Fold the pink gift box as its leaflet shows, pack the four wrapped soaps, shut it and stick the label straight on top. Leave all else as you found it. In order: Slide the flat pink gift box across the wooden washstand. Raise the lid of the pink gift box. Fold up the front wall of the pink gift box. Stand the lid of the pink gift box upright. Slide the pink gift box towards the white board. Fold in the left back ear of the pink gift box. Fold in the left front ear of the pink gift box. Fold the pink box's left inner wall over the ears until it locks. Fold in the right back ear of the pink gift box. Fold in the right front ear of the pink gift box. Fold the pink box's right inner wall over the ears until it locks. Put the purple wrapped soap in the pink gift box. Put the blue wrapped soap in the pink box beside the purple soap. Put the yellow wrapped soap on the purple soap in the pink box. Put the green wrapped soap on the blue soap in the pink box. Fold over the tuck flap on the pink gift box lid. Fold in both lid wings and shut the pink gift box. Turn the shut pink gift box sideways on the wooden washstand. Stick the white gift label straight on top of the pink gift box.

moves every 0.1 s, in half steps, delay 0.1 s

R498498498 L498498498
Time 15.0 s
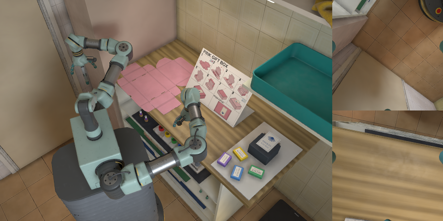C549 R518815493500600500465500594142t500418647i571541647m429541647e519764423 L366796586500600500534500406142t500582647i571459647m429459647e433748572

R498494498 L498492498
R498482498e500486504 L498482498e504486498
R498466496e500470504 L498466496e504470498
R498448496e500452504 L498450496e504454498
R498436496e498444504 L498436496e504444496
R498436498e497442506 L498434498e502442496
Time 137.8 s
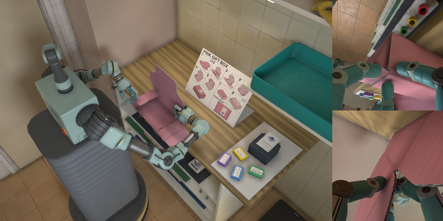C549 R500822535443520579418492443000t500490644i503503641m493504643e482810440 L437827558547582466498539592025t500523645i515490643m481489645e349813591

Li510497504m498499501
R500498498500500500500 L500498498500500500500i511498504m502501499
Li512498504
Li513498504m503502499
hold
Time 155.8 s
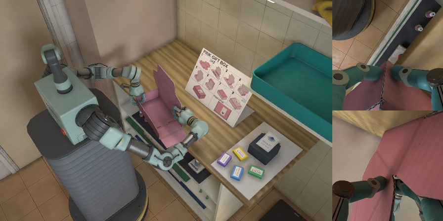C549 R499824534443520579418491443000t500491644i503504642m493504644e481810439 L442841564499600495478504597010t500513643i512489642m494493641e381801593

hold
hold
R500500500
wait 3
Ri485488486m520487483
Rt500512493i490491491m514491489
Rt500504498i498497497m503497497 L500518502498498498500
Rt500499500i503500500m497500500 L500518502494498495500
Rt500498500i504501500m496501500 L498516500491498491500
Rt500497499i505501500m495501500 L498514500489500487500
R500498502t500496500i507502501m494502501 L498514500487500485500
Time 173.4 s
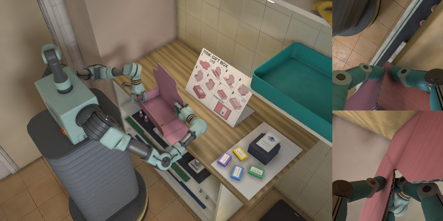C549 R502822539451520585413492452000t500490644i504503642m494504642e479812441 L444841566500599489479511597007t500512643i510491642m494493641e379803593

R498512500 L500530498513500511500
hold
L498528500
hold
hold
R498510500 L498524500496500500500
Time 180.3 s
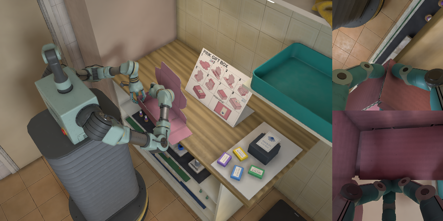C549 R466826579464550579411457486000t500499643i504508646m494506647e475813465 L443838566508598481476521595012t500515646i513493644m490492643e375804593

L500478500502494498500m498501501
L500484500
Li500500501
Lm500502500
hold
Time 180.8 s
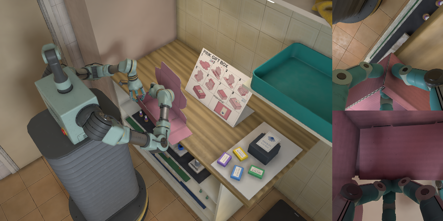C549 R466826579464550579411457486000t500499643i504508646m494506647e475813465 L443835566510598482473520594015t500515646i513492645m487490645e375803595

hold
R497522490
R495510489
R493494489
R496478484
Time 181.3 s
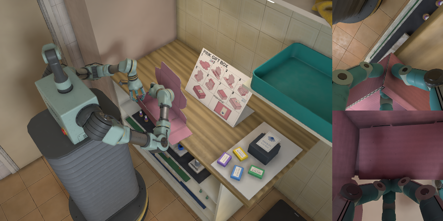C549 R466826579464551578411457487000t500498644i504507646m494506647e475813465 L443835566510598482473520594015t500515646i513492646m487490646e375803595

R512466455
R531456423e534482437
R544460392e537482407
R546466378e532482393 L498498496
R542474373
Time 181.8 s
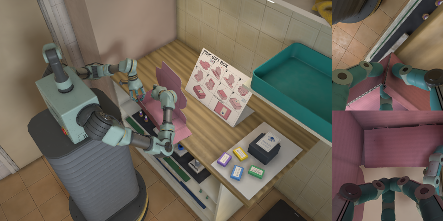C549 R471820566464553577410458488000t500497645i505506646m494505647e481810456 L443834566510598482473520594016t500516646i514493646m487490646e375802595

R542478373i475483478m527483477
R546482376504498498500t500509493i483487486m518488485
R550488378511498495500t500493499i501497496m501498495
R560494381521496492500t500486501i514506501m487507500e479494383
R567500386529496489500t500484502i515508502m486509501
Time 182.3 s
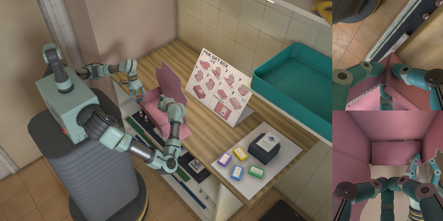C549 R481816539465551579410459486000t500492644i506504645m493504645e485805430 L443834566510598482473520594016t500516646i514493646m487490646e375802595

R573504388535496487500t500486502
R579508393537496487500i506504501
R587512410539496488500t500497500m498501500
R596518437537496487500t500500501i500500499
R600524481533496487500
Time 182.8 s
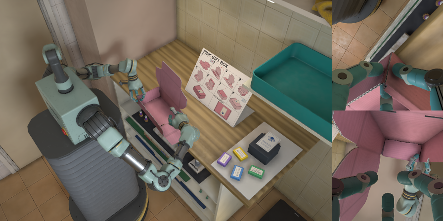C549 R499817517466531588408472474031t500476646i520512647m480512647e477806410 L443834566510598482473520594016t500516646i514493646m487490646e375803595

R592528523527498491500t500501500
R552522569517496494500
R505514599506496499500
R461504615500496502500 L498498500500500498500
R443500611498496504500t500503500i498498500m503498500
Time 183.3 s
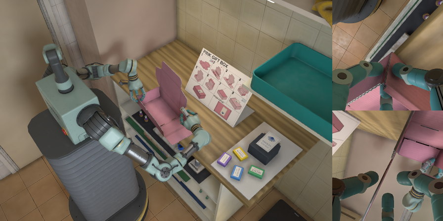C549 R511822527464519591408480467030t500477646i519512646m480512647e479811425 L444834566510598482473520594016t500516646i514493646m487490646e375803595

R452496582498496500500t500505498i494496497m507496497
R472496546500494496500t500503500i498499500m502498500
R491498515501492494500t500502499i498499499m502498499
R498498502503490494500t500507497i492495496m508495496
R500498498501490494500t500503501i498499501m503499501
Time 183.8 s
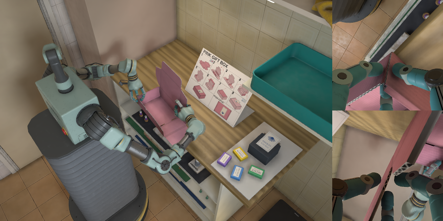C549 R504822540460520589409481463021t500482645i516509645m484509645e478813436 L444834566511598482473520594016t500516646i514493646m487490646e375803595

R500498498501490492500m501500502
R500498498501490494500t500500502i501501503m499501503
R500498498503492494500t500504500i498499501m503498501
Rt500505500i497498500
R500498500t500505500i496497500m505497500
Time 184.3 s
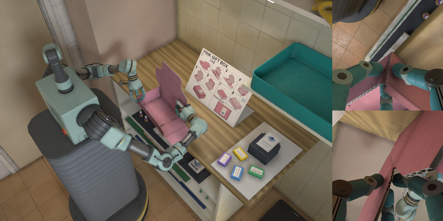C549 R505822540455520587411486457012t500486646i513508646m488507647e480811439 L444834566511598482473520594017t500516646i514493646m487490646e375803595

R498502500500498500500t500499500i496497500m505497500
R498506500i496498500m505497500 Li498499499m500502500
R498512500i496498500m506496499
R498512500i496498500
R498508500i496497500
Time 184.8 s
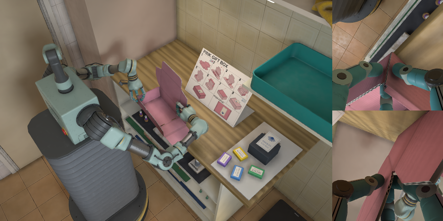C549 R505823540454520586411486456005t500486647i508505647m493504648e480811440 L444834566511598482473520594017t500516646i514492646m487490646e375803595

Rt500508497i490494494m512493493
Rt500517491i481489485m522487483
Rt500522487i474485477m530483475
Lt500498499
hold
R494498495 Lm501502500
R489498491
